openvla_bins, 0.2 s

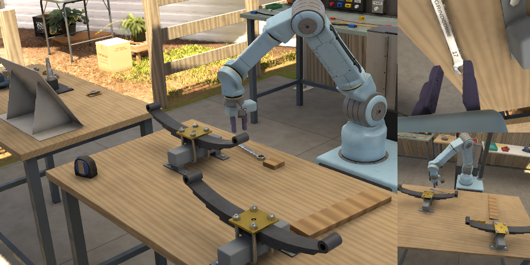R 126 -13 2031, 7 93 37, -90 22 -38, 30. Camera 824, -7 -93 -37

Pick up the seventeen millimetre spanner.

129 138 132 128 127 129 106
